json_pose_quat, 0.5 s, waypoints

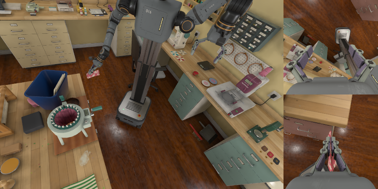R 292 -434 891, 56 -37 -74, -56 -83 0, 1. L 402 338 1436, 0 0 -100, 0 -100 0, 106. Camera 1027 166 1756, -64 -7 -77, -32 93 18
{"right": {"position": [0.292, -0.434, 0.891], "rotation": [0.105, 0.893, -0.271, 0.343], "gripper": 0.001}, "left": {"position": [0.402, 0.338, 1.436], "rotation": [0.001, 1.000, 0.000, 0.000], "gripper": 0.106}}

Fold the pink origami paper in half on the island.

{"right": {"position": [0.292, -0.434, 0.898], "gripper": 0.000}, "left": {"position": [0.402, 0.338, 1.443]}}
